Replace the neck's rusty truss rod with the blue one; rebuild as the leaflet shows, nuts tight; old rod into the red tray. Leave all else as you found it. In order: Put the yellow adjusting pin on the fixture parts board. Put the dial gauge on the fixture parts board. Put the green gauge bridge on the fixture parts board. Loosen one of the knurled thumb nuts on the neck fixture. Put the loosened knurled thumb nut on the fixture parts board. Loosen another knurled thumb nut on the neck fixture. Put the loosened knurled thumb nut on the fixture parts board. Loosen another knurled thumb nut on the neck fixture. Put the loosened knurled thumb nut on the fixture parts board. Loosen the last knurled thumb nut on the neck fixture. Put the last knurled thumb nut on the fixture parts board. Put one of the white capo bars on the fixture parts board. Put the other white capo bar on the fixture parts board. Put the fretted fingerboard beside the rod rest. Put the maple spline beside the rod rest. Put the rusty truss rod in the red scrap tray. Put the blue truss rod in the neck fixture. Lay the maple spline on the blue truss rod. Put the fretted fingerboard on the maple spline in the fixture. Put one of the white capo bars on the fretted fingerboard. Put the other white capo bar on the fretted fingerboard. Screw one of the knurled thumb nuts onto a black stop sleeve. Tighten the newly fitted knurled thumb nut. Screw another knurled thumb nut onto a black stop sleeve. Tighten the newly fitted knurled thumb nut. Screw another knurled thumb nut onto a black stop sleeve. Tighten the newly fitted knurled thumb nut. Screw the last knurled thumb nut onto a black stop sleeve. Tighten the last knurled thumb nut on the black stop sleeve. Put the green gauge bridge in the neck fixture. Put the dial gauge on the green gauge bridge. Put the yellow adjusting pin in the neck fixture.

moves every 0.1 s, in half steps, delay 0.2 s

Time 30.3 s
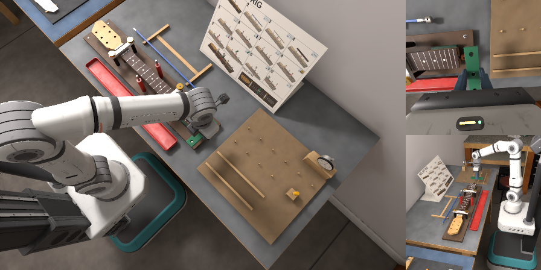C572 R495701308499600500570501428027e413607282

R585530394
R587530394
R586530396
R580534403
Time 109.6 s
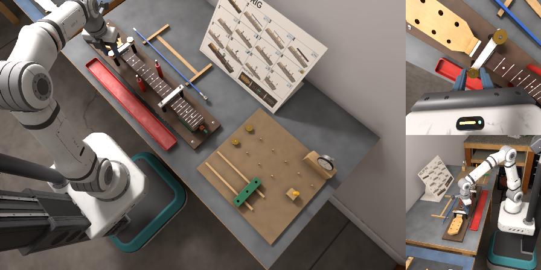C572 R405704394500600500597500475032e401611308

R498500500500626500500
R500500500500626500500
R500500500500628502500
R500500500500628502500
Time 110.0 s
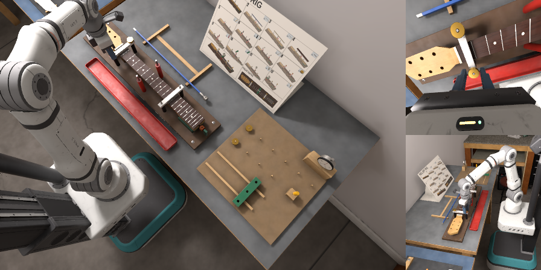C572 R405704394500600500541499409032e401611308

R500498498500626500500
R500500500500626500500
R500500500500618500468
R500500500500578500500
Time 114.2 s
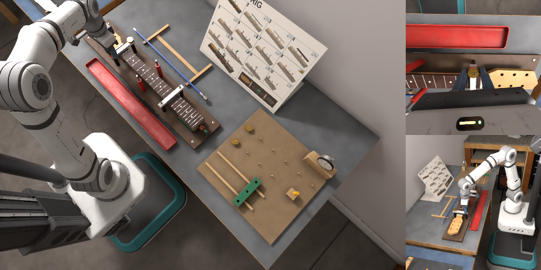C572 R405704394500600500432500573032e401611308

R500500500500626500500
R500500500500626500500
R500500498500628500500
R500500498500628502500
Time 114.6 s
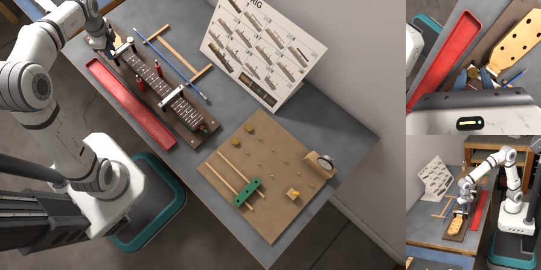C572 R405704394500600500514500599032e401611308

R500500500500626502500
R500500500500626500500
R500500500498626500500
R500500500500626500500
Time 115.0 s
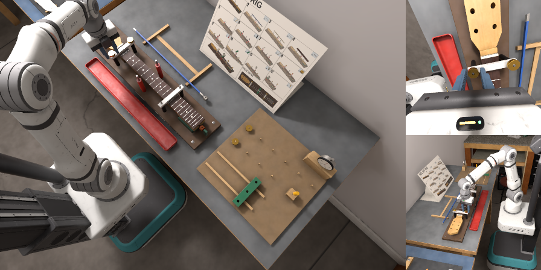C572 R405704394500600500586500551032e401611308

R500500500500626500500
R498498500500626500500
R500498500500628500500
R500500500500628500500
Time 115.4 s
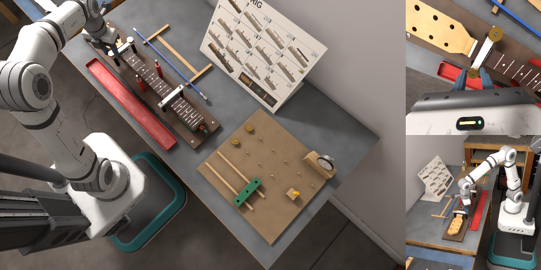C572 R405704394500600499593499464032e401611308

R500500500500626500500
R500500500500626500500
R500500500500626500500
R500500500500626500500
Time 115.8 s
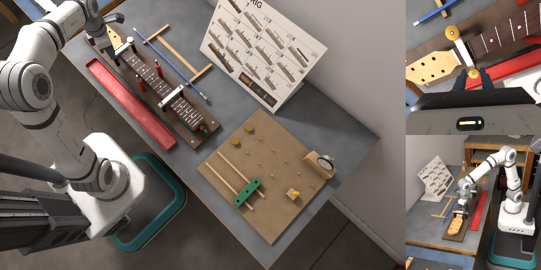C572 R405704394500600499530499405032e401611308

R500500500502626500500
R500500500502618500468
R500498498500580500500
R500498500500526500500
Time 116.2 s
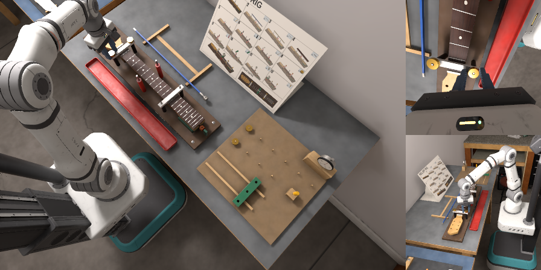C572 R405704394500600499444499417032e401611308

R500498500500458500500
R500498500500406500500
R500498500500380500500
R500498500500374500500
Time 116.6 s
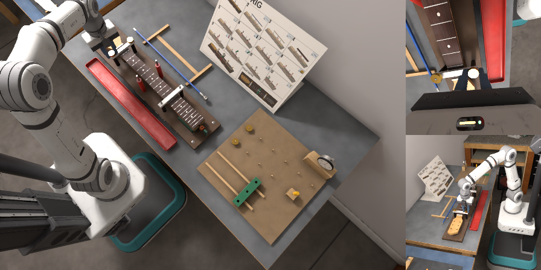C572 R405704394500600499427500432025e401611308

R500498500500372500500
R500498500500372500500
R500498502500374500500
R500498502500374500500
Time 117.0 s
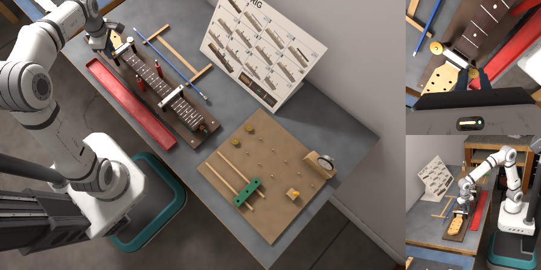C572 R405704394500600499505499400025e401611308

R500498502500374500500
R500498502500374500500
R500498502500372500500
R500498502500372500500
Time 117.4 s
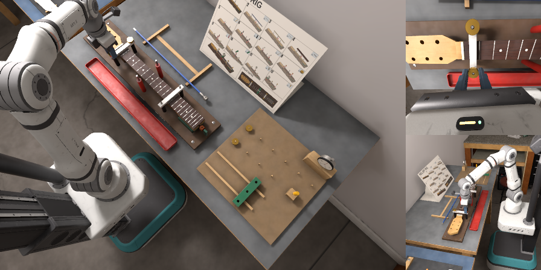C572 R405704394500600499581499442025e401611308

R500498502500374500500
R500498502500374500500
R500498502500374500500
R500498502500374500500
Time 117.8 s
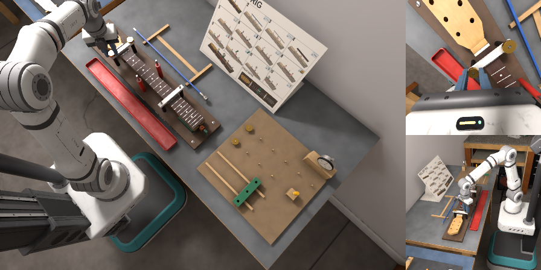C572 R405704394500600499596500527025e401611308

R500498502500374500500
R500498502500372500500
R500498502500372500500
R500498502500374500500
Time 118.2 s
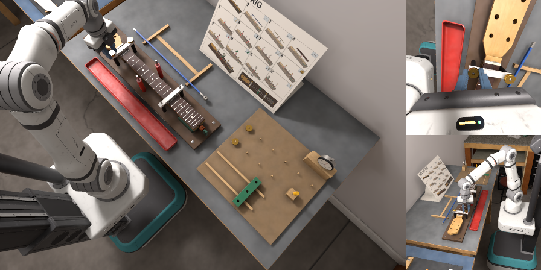C572 R405704394500600499539501592025e401611308

R500498500500374500500
R500498500500374500500
R500498500500372500500
R500498500500380500510
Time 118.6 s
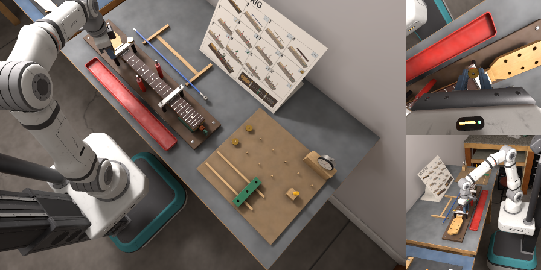C572 R405704394500600499452501588025e401611308

R500498500500422500507
R500498500500474500500
R500500500500542500500
R500500500500594500500
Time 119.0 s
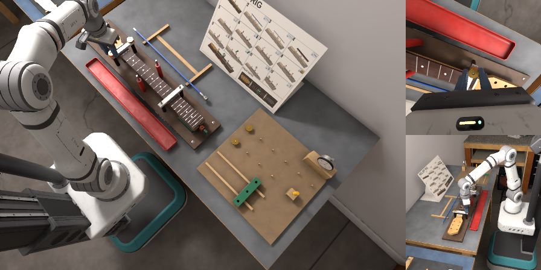C572 R405704394500600499404500529026e401611308

R500500500500622500500
R500500500500626500500
R500500500500626500500
R500500500500626500500
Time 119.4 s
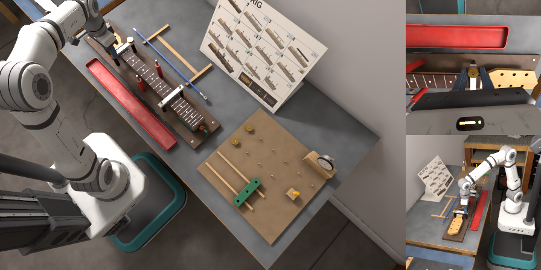C572 R405704394500600499432501573032e401611308

R500500500500626500500
R500500498500626500500
R500500498500628500500
R500498500500628500500
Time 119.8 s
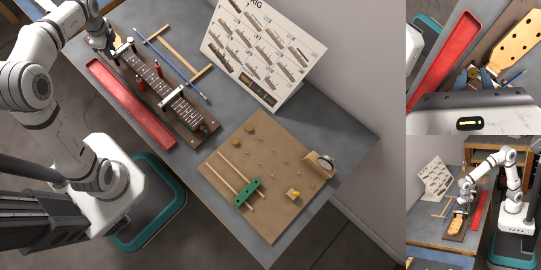C572 R405704394500600500514500599032e401611308

R500500500500626500500
R500500500500626500500
R500500500500626500500
R500498500500626502500
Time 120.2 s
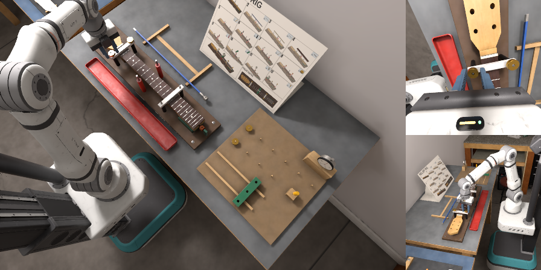C572 R405704394500600500586500551032e401611308

R500500500500626502500
R500500500500626500500
R500500500500626500500
R500500500500628500500
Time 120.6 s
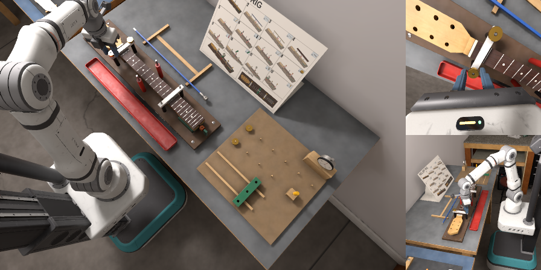C572 R405704394500600500593500464032e401611308

R500500500500628500500
R498500500500626500500
R500500500500626500500
R500498498500626502500
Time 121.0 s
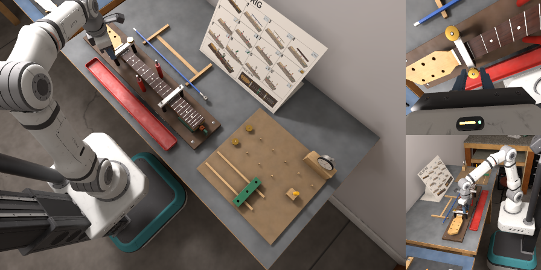C572 R405704394500600499530499405032e401611308

R500498500500626500500
R500500500500618500468
R500500500500578500500
R500500500500536500500
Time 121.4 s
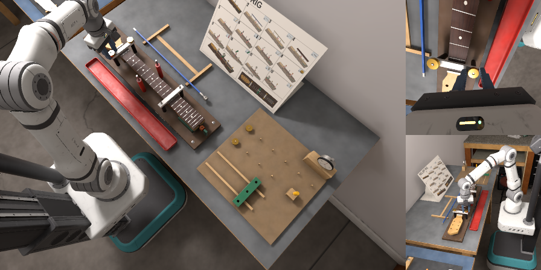C572 R405704394500600499444499417032e401611308

hold
hold
hold
hold
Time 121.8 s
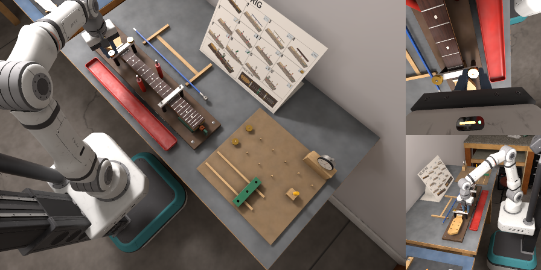C572 R405704394500600499418499442024e401611308

hold
R500498500502450500500
R500498500502400500500
R500498500500374500500
R500498500500374500500
R500498500500374500500
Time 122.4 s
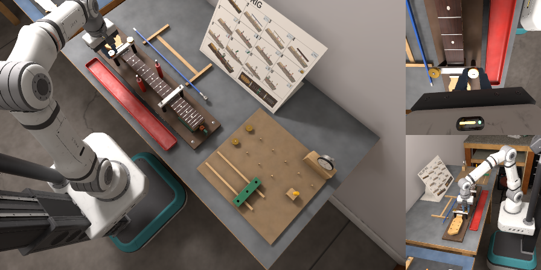C572 R405704394500600499442499418024e401611308

R500498502500374500500
R500498502500374500500
R500498502502374500500
R500498502502372500500
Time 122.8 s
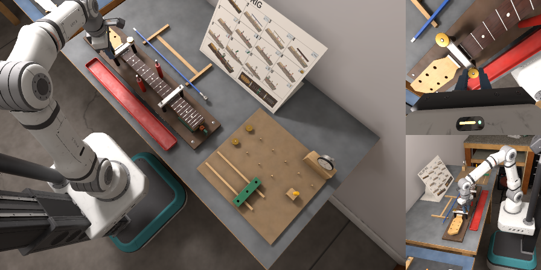C572 R405704394500600499527499404024e401611308

R500498502500372500500
R500498502500374500500
R500498502500374500500
R500498502500374500500
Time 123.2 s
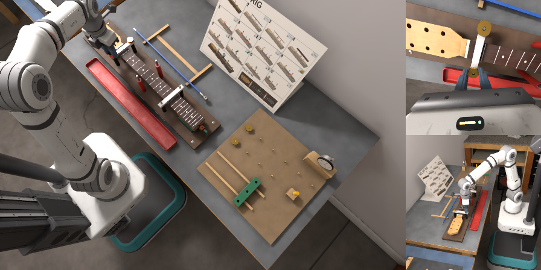C572 R405704394500600499592499462024e401611308

R500498502500374500500
R500498502500374500500
R500498502500372502500
R500498502500372502500
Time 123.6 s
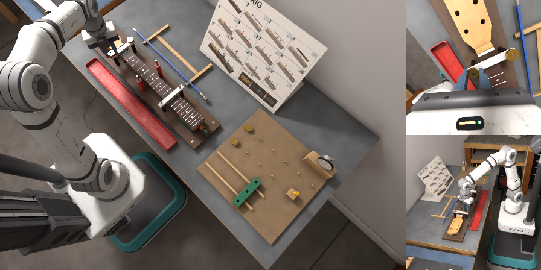C572 R405704394500600499588500548024e401611308

R500498502500374500500
R500498502500374500500
R500498502500374500500
R500498500500374500500
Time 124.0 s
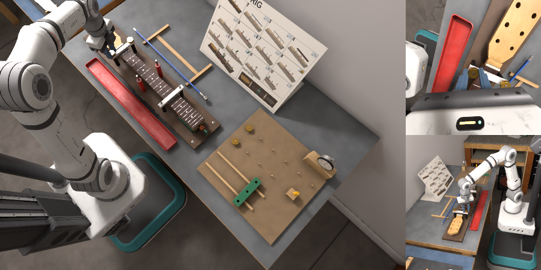C572 R405704394500600499517501598024e401611308

R500498500500372500500
R500498500500372500500
R500498500500382500510
R500498500500422500508
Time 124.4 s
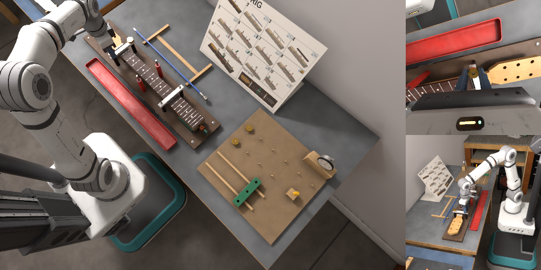C572 R405704394500600499434501575024e401611308

R500498500500474500500
R500498500500542500500
R500500500500594500500
R500500500500620500500
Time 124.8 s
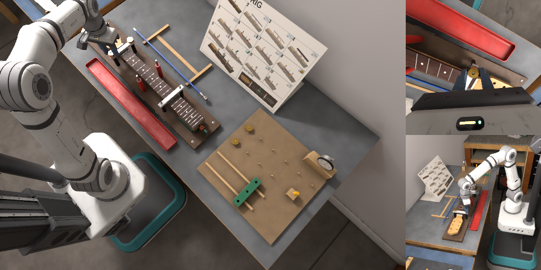C572 R405704394500600499404501528032e401611308

R500500500500626500500
R500500500500628500500
R500500500500628500500
R500500500500626500500
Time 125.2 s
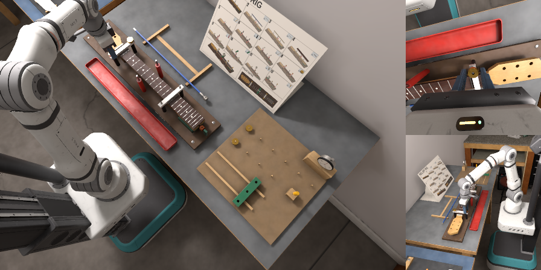C572 R405704394500600499449501586032e401611308

R500500500500626500500
R500500500500626500500
R500500498500626500500
R500500498500626500500
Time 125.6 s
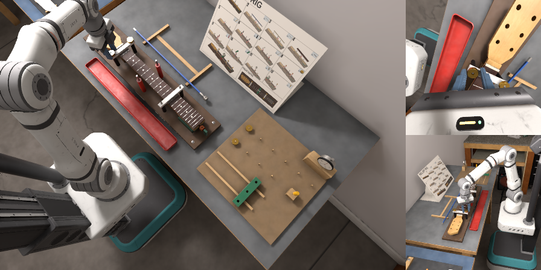C572 R405704394500600499536500593032e401611308

R500500500500626500500
R500500500500626500500
R500500500500626500500
R500498500500628502500
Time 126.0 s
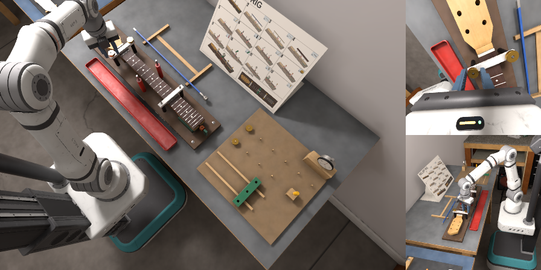C572 R405704394500600500595500530032e401611308

R500498500500628502500
R500500500500626500500
R500500500500626500500
R498500500500626500500
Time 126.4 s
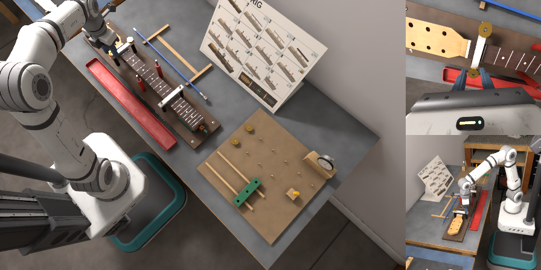C572 R405704394500600500583500444032e401611308

R500500500500626500500
R500500500500626500500
R500500500500626502500
R500498500500626502500
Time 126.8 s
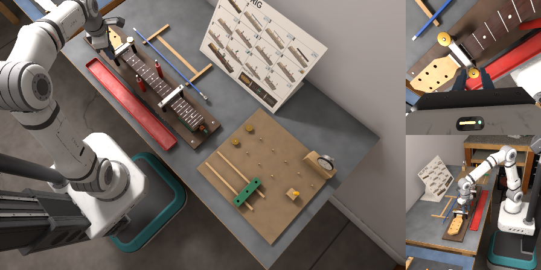C572 R405704394500600499508499400032e401611308

R500498500500620500468
R500500500500580500500
R500500500500526500500
R500500500500458500500
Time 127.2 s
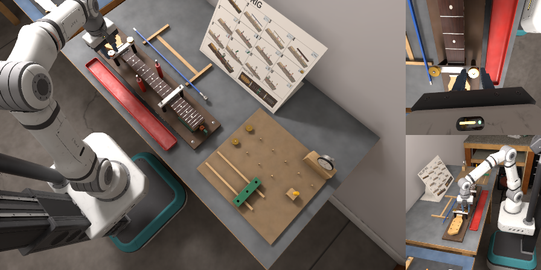C572 R405704394500600499428499430032e401611308

R500498500500406498500
R500498500500378500500
R502498500500374500500
R502498500502374500500
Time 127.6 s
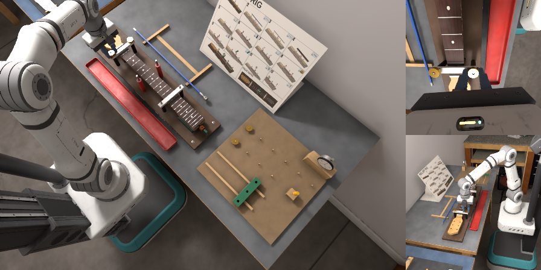C572 R405704394500600499442499419024e401611308

R502498500502374500500
R502498502500372500500
R502498502500372500500
R502498502502374500500
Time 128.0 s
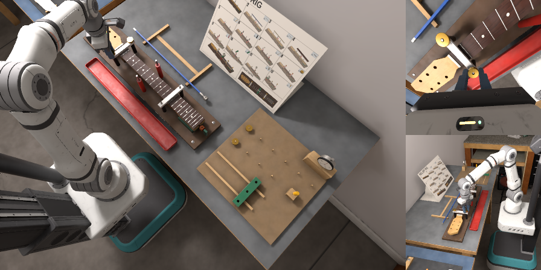C572 R405704394500600499527499404024e401611308

R500498502502374500500
R500498502502374500500
R500498502500374500500
R500498502500372500500
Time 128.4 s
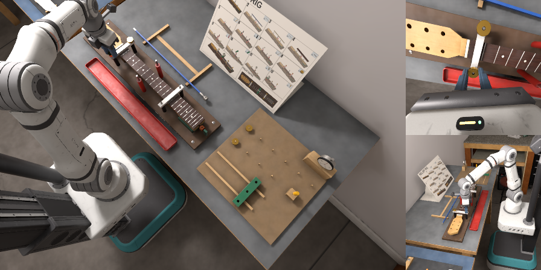C572 R405704394500600499592500461024e401611308

R500498502502372500500
R500498502502374500500
R500498502500374500500
R498498502500374500500
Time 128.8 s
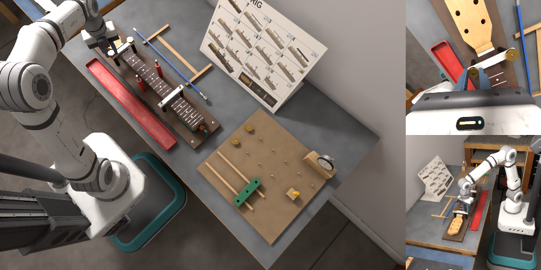C572 R405704394500600499588500548024e401611308

R498498502500374500500
R498500502500374500500
R500500500500372502500
R500498500500372502500
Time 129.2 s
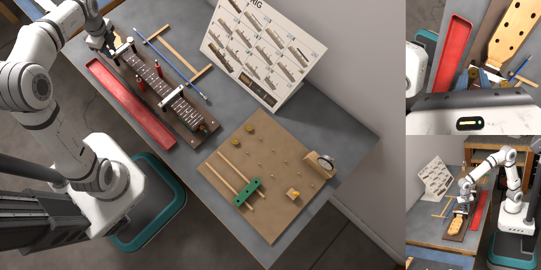C572 R405703394501600499518501598024e401611308

R500496500500374500500
R498494500502374500500
R498494500500382500500
R500496500500424500500
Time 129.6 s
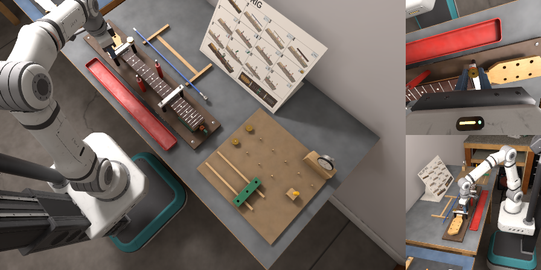C572 R405703394500600499434501575024e401611308

R500500500500468500500
hold
hold
R500484500
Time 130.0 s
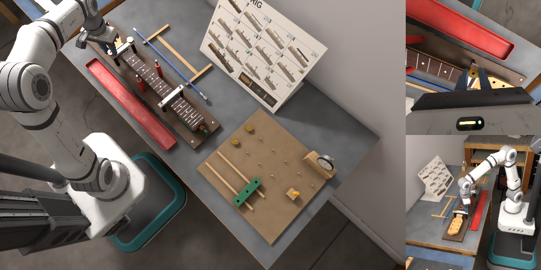C572 R405703394500600499404500528024e401611307

R506468497500504500500
R524456481500518500500
R550458462500534500500
R578466439500550500500
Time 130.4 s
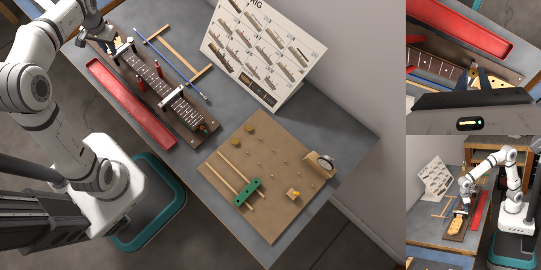C572 R406700394500600500404500528024e401610306

R599478425500564500500
R608484418498572500500
R612488416498574498500
R612496416498572498500
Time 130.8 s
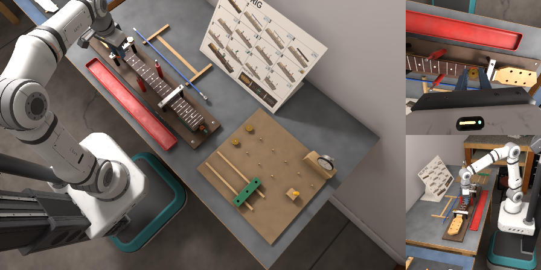C572 R420693383500600500418500558024e403608295

R612504416498572498500
R610512418498574498500
R610520418498574498500
R610526418500572498500
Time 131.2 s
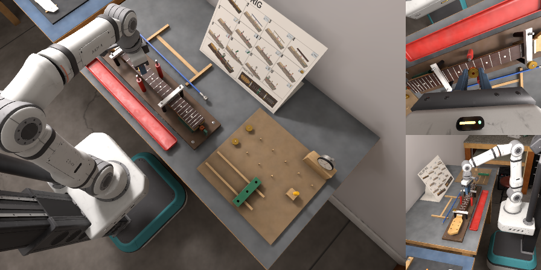C572 R442692366499600500458500591024e404606286

R610528418500572498500
R610528418498572498500
R612526418498572498500
R612526418498572498500
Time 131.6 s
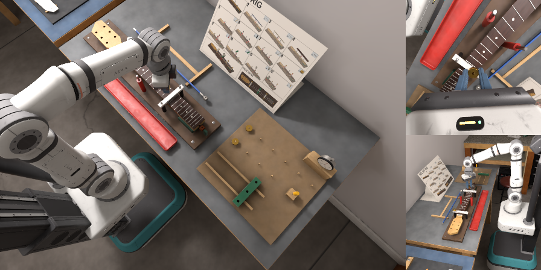C572 R465696350499600500508500600024e406606284

R610526418498572498500
R610528418498572498500
R610528418500572498500
R610528418500572500500
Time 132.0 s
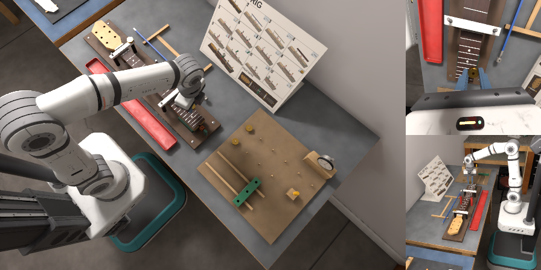C572 R487702333499600500556501583024e415608287

R612528418500572500500
R612528418498572498500
R610528418498572498500
R602530423498568498500
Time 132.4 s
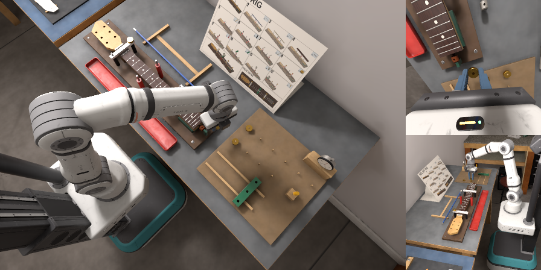C572 R509707317499600501589501545024e429611288

R591534432498558500500
R562536455500540498500
R532532477500522498500
R511520493
